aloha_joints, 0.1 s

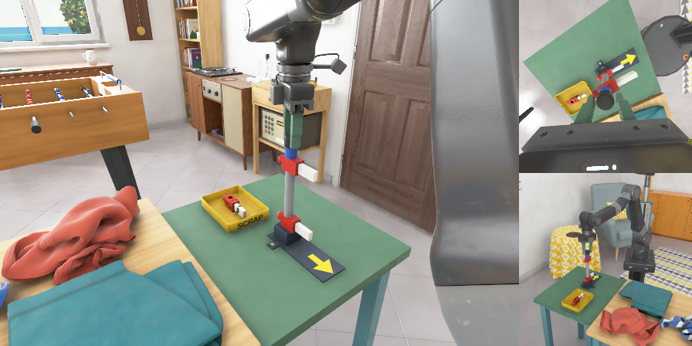R joints 34 36 66 0 79 100, 485 -361 266, 0 0 -100, -73 69 0, 39. Torso joints 411. Base. Camera 183 185 493, 52 -73 -44, -82 -58 -1
[0.586, 0.620, 1.148, -0.002, 1.373, 1.743, 0.35, 0.411, 0.000, 0.000, 0.000]

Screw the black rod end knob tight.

[0.587, 0.621, 1.146, -0.002, 1.374, 1.263, 0.35, 0.411, 0.000, 0.000, 0.000]
